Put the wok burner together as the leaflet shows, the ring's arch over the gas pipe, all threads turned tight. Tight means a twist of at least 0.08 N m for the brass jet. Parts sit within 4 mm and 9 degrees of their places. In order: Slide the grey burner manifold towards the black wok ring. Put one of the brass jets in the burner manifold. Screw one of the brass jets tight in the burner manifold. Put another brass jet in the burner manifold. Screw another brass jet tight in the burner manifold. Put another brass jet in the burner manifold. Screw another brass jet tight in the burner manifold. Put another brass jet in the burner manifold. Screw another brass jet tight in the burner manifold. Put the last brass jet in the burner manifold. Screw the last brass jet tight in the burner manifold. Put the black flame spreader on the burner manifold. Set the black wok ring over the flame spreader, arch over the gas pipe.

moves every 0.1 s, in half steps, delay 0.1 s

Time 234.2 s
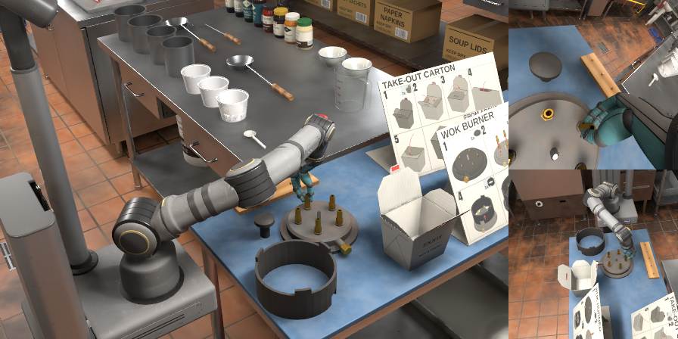C533 R522738575521593469447538576011t513529605i520551605m505554605e488677506

R510500500502668500500e459426490
R510500498502668500500e452420506
R509500496502668500500e447422519
R509500494502668500500e456438522
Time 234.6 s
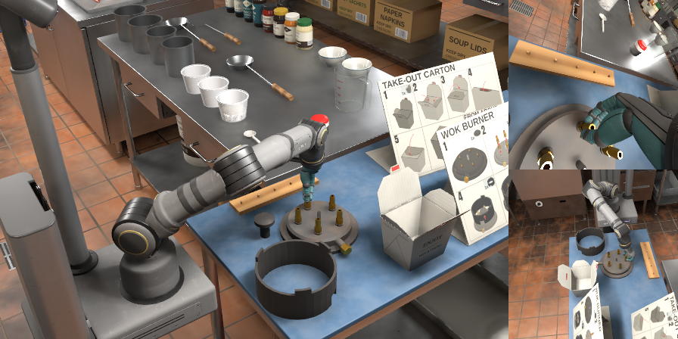C533 R522738576490593464526537589011t513529605i520551605m505553605e483667504

R507500492502668498500e467458519
R507500492502668498500e483478516
R504500491500668498500e495496515
R502500491500668498500e506510517
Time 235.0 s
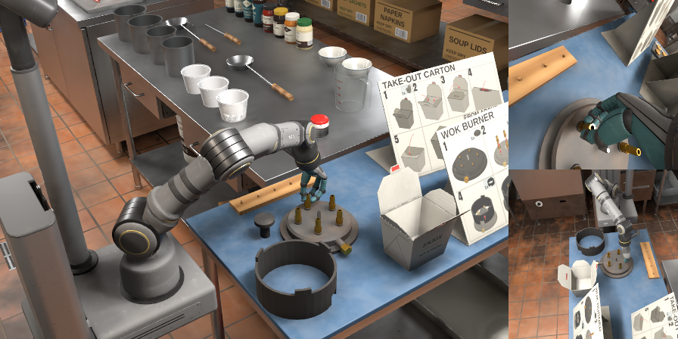C533 R522738575467593486585536537011t513529605i520551605m505553605e477659507

R502500491500668498500e513518524
R500500492500668498500e518526527
R498500492500668498500e521530532
R497500495500668498500e525538531
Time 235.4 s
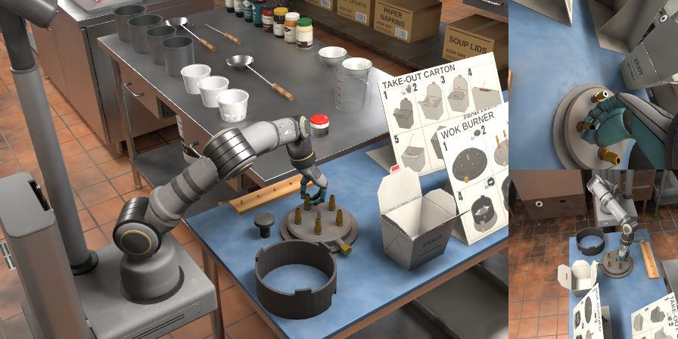C533 R522738575466593513587536467011t513529605i520550605m505553605e478661510

R495500495498668498500
R495500497498668500500
R495500497498660500500
R496500499498636500500
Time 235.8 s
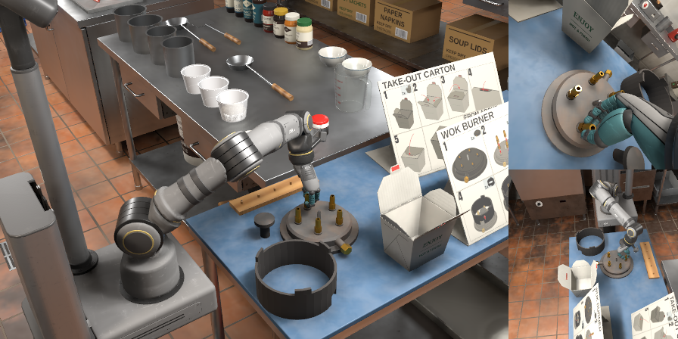C533 R522738575489594533530535411011t512528605i520550605m505553605e481666515

R496502499498608500500t502510497i500497499m500494498e493504536
R498500500500574500500t501505499i500499500m500497499e481486537
R500498500500546500500t501500500i500501500m500501500
Rt500499500m500502500e482484520
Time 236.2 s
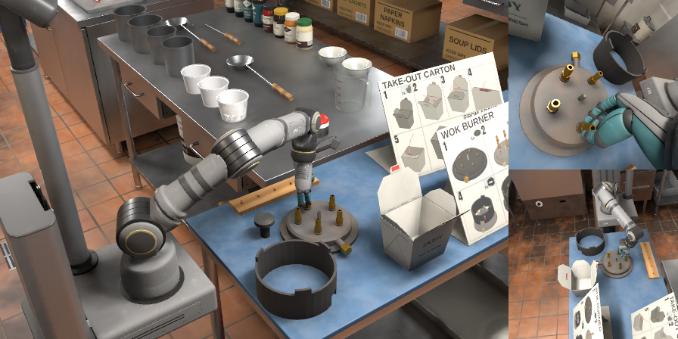C533 R522738575512594532468534412011t512528605i520550605m505553605e481667521

R502498500502510500500t500498500i500502500m500503500
Rt500498500i500503500m500503500
Rt500496500i500504500m500504500
Rt501495500i500505500
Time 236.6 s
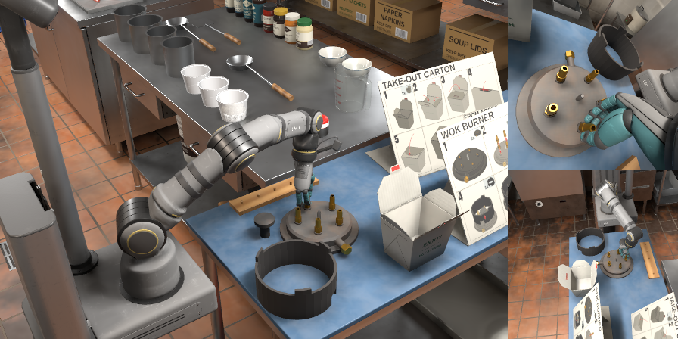C533 R522738575514594531462534414016t511526605i520552605m505556605e479665523

Ri500504500m500501500
Ri500503500
R500500500500480500500e507504492
R502500500500454502500e514512481
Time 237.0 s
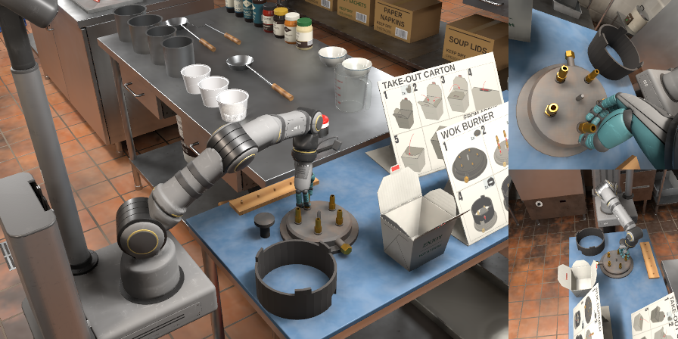C533 R522738575514594531462535414023t512521605i520557605m505558605e479665523

R502502500500414502500e523518462
R506500499500378500500
R506498501500352500500
R507496503502340500500
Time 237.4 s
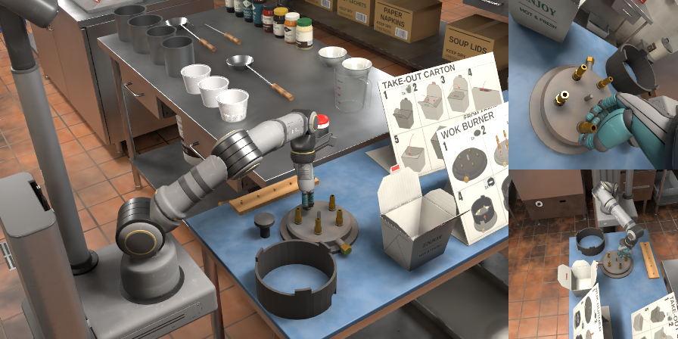C533 R522738575499594534502534406024t512521605i520557605m505558605e481667519

R507496503502336500500
R505498503500334500500
R505498503500332500500
R503500505500332500500
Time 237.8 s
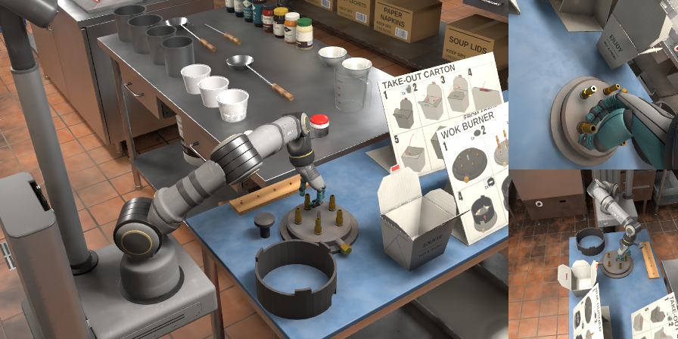C533 R522738576473594522572535441024t512521605i520557605m505558605e481665511

R501500506500332502500
R501500506500332502500
R499498504500332500500
R499498504502334500500
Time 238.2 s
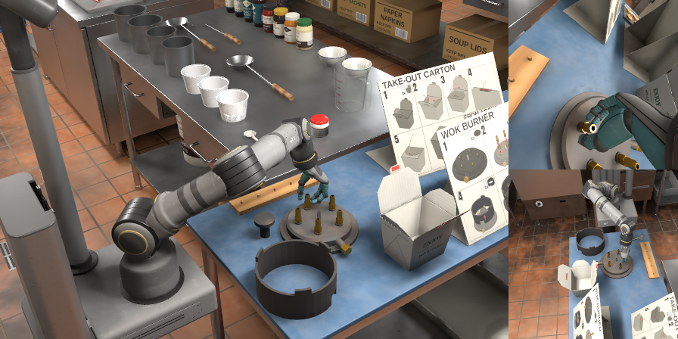C533 R522738576465593492591536518024t512521605i520557605m505558605e483667503

R497498505502334500500
R497498503500334500500
R494500501500332500500e525556501
R494500501500332500500e520544516
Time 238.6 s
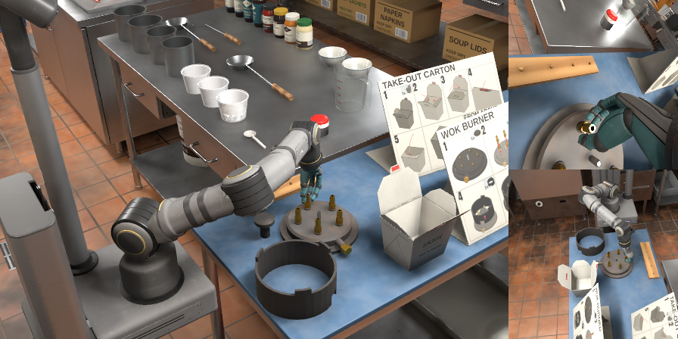C533 R522738576483593468545536582024t512521605i520557605m505558605e487675498

R494500499500332500500e515530532
R494500499500332500500e511520543
R493500497500332500500e506510550
R495498497500332500500
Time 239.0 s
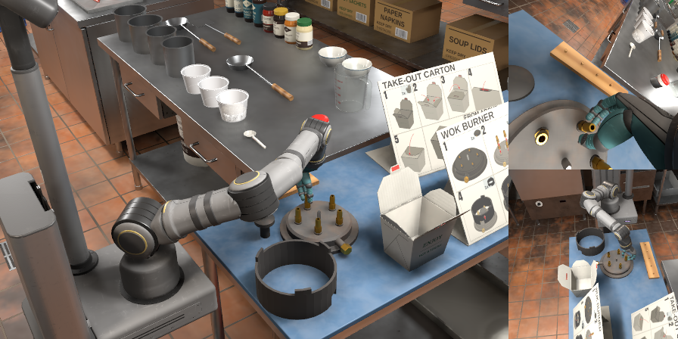C533 R522738575510593465475537590024t512521605i520557605m505558605e489681500

R495498495500332500500e503508553
R497498495500332500500e498500549
R499498494500346500500
R499498494500370500500t500503500i500499500m500499500
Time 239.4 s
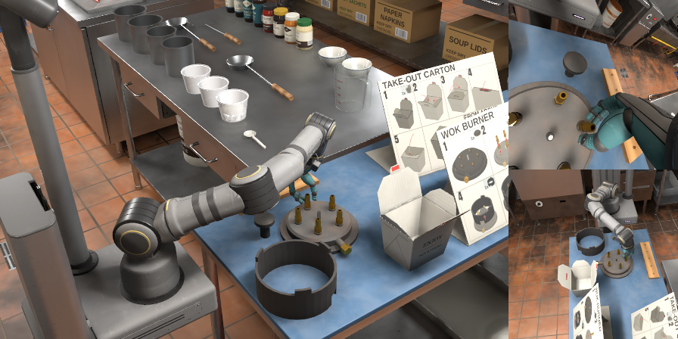C533 R522738575535593489411537529024t512521605i520557605m505558605e490682508

R499500496500406498500t500506500i500495500m500495500
R499500496500444498500e499494513
R500500498500472498500t500506500i500495500m500495500
Rt500505500i500495500
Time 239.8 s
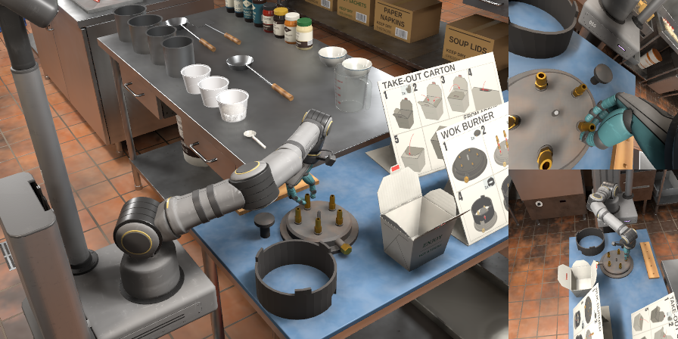C533 R522738576536593508409537482015t512526605i520553605m505554605e490682512

R502498500500496500500t500505500i500495500m500500499
Rt500503499i500499500m500498499
Rt501507498i499498499m500496499
Rt501509496i499496498m500494498
